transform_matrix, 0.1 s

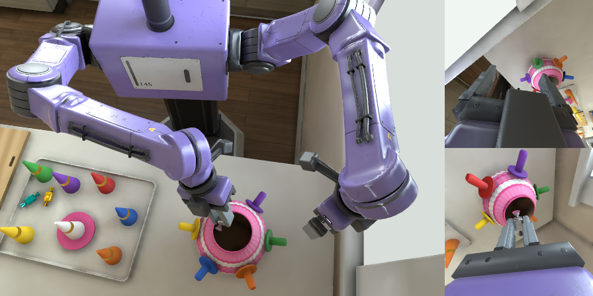R 509 174 216, 33 31 -89, 21 90 39, 20. L 509 379 293, 0 0 -100, 64 -77 0, 94. Base. Camera 642 190 927, -38 -3 -93, -5 100 -1
right matrix: -0.922 0.208 0.326 0.509 0.313 0.896 0.314 0.174 -0.227 0.391 -0.892 0.216; gripper: 0.020
left matrix: 0.769 0.640 0.000 0.509 0.640 -0.769 -0.001 0.379 0.000 0.000 -1.000 0.293; gripper: 0.094
base: 0.000 0.000 0.000

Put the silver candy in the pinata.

right matrix: -0.918 0.205 0.338 0.512 0.318 0.890 0.325 0.179 -0.234 0.406 -0.883 0.213; gripper: 0.019
left matrix: 0.769 0.640 0.000 0.509 0.640 -0.769 -0.001 0.378 0.000 0.000 -1.000 0.293
